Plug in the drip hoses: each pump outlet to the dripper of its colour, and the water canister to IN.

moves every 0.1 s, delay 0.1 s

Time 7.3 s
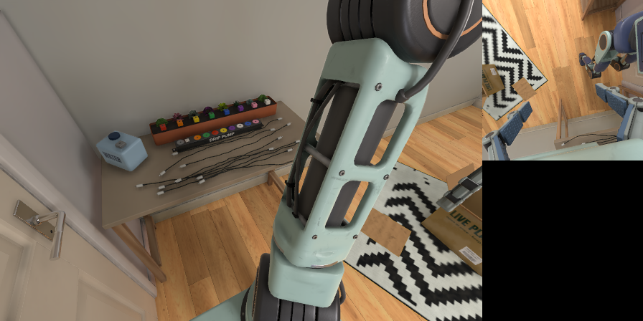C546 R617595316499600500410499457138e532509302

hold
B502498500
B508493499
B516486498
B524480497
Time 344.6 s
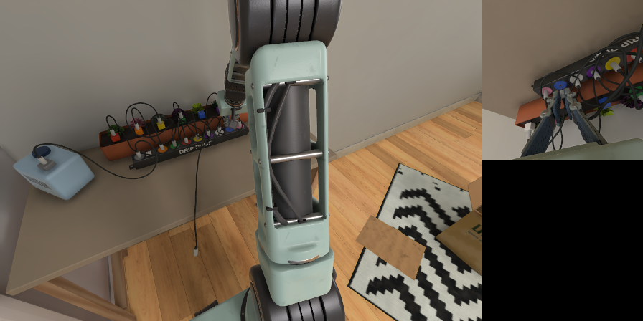C546 R489623419487585551403500475011e508513311

hold
hold
hold
hold
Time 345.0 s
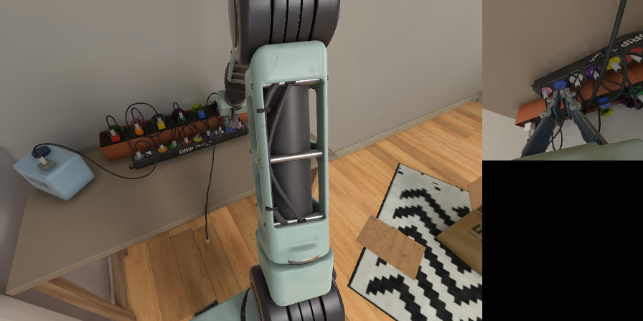C546 R489623419487585551403500475011e508513311

hold
hold
hold
hold
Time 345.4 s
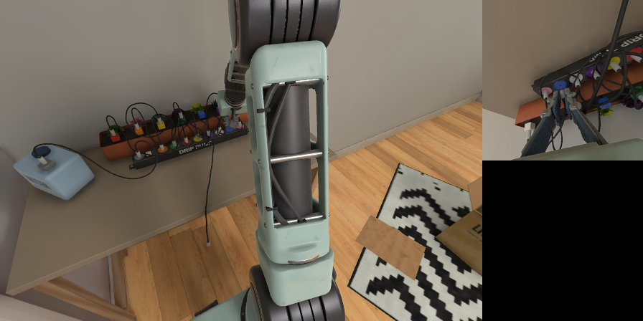C546 R489623419487585551403500475011e508513311

hold
hold
hold
hold
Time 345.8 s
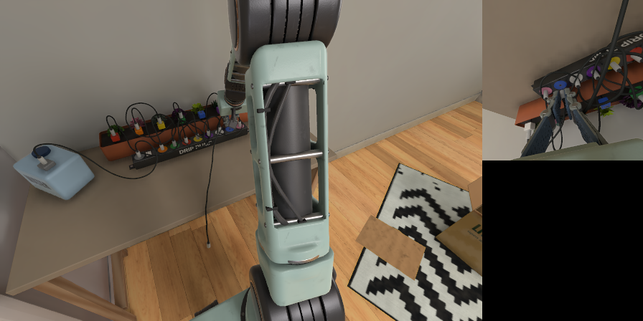C546 R489623419487585551403500475011e508513311

hold
hold
hold
hold
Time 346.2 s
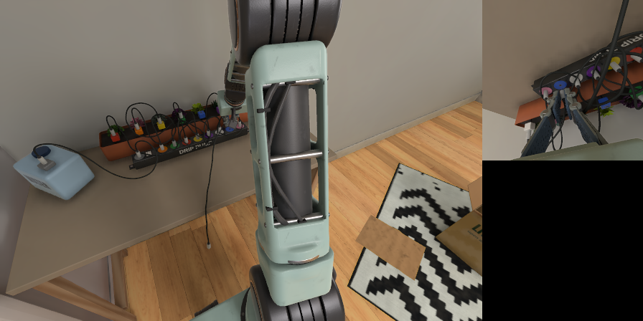C546 R489623419487585551403500475011e508513311

hold
R501505500
R502509500501500501500
R502508500
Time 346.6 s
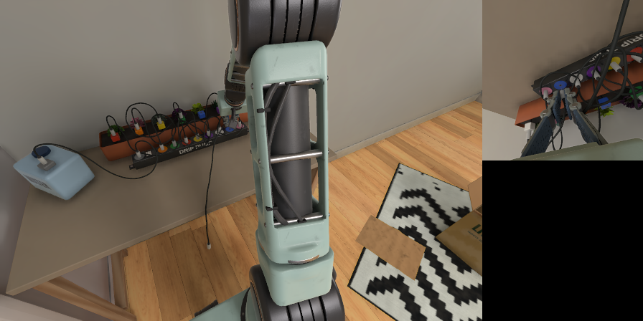C546 R489624419487585551403500475011e509514312

R501504500
R500504500
R500504500
hold
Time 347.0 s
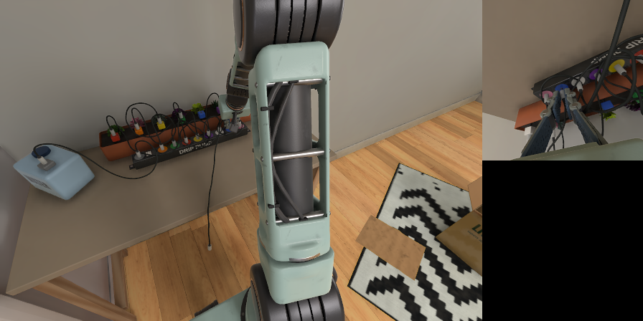C546 R490626419486584552403499475011e510514313

R500502500
hold
hold
hold
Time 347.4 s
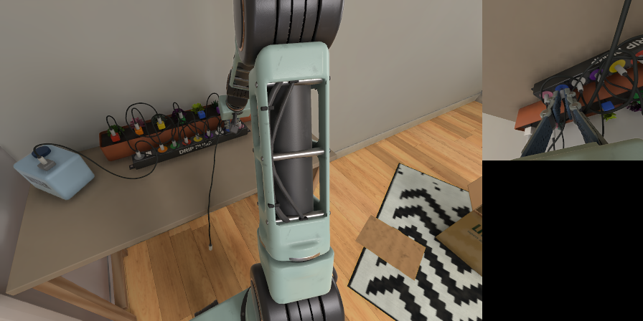C546 R490626419486584552403499475011e510514313

hold
hold
hold
R500502501499496499500
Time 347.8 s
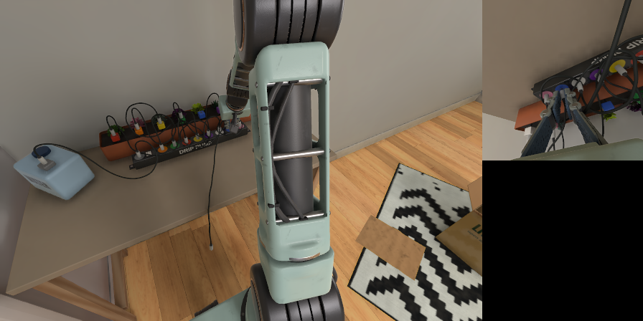C546 R490626419486584552403499475011e510514313

R501503501498492499500
R502505501498489500500
R502508500499487500500
R502510500499485499500
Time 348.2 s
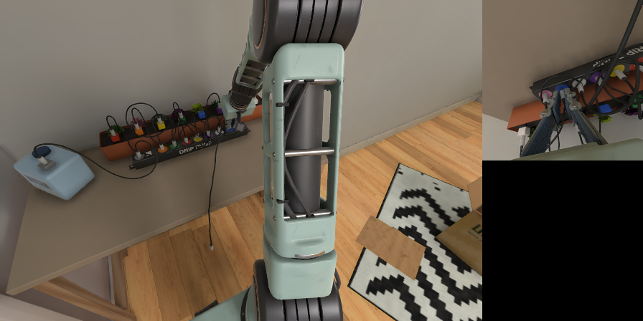C546 R490627420479585549407499462011e515515315

R503511501498483499500
R503511501498482499500
R503511501498482499500
R503508501499481498500
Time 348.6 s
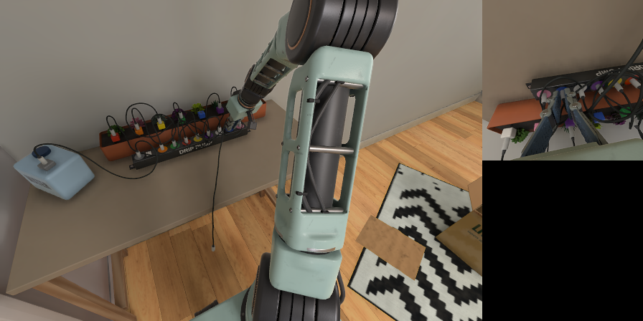C546 R491628420468585541420499440011e526518319

R503509501499484498500
R501509500499497499500
R500509499499511499500
R499508498499518499500
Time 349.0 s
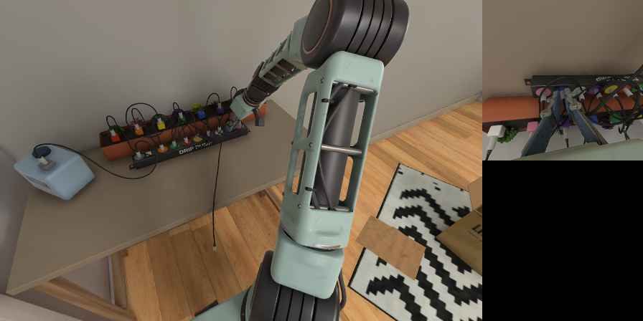C546 R491629420464585539426500433011e530520322

R499507498498519500500
R499507498498519500500
R498507498498518500500
R499506499498511500500
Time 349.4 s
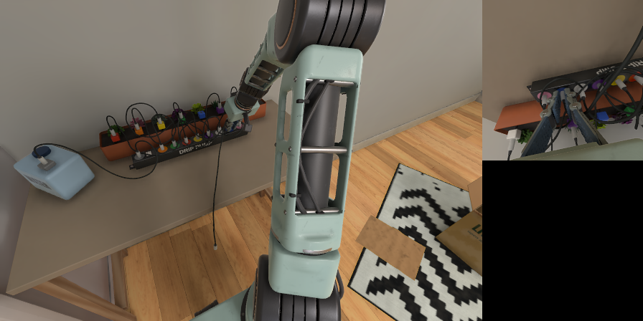C546 R490629420476585546411500454011e522517318

hold
hold
R500506500499501500500
hold
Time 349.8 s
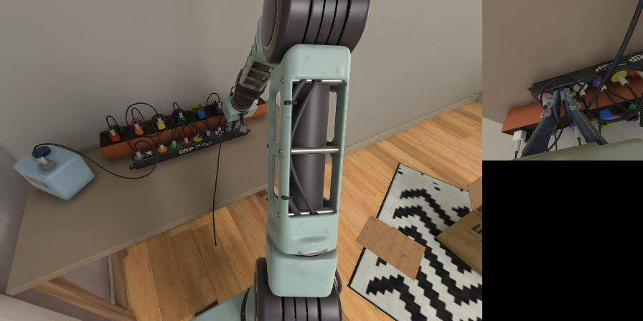C546 R490629420478585547409499459011e518516317

hold
R500502500
R500499500499499500500
R499498500500499500500
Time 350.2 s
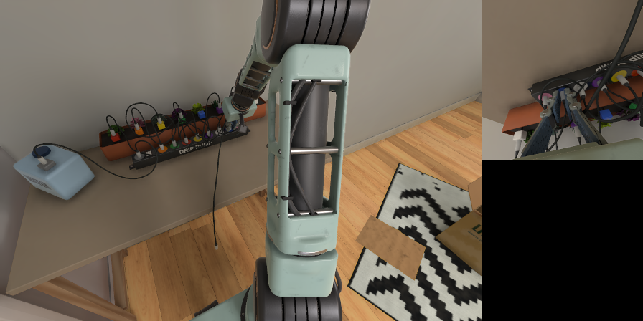C546 R490629419478586547409499459011e518516317

hold
hold
R500498500500500500513
hold
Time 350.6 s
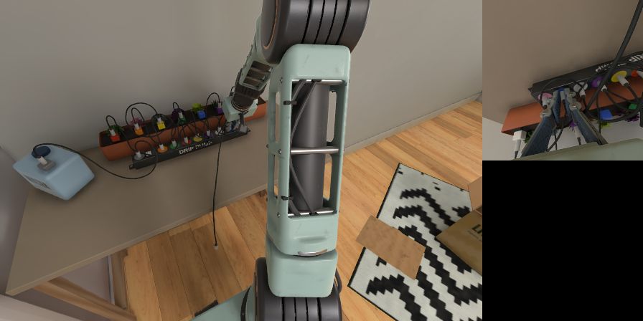C546 R490629419478586547409499459012e518516316

hold
hold
R501495497
R503486492
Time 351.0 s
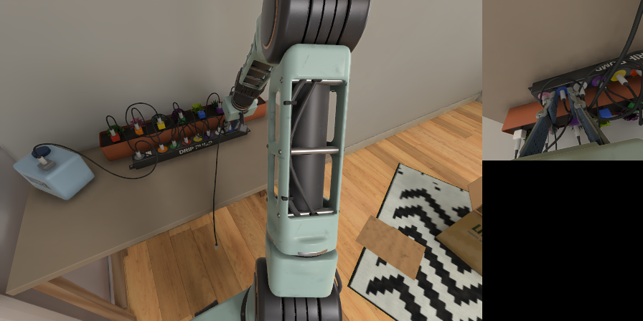C546 R490628419478586547409499459024e518516316

R506475487
R507467484
R508463483
R508461483
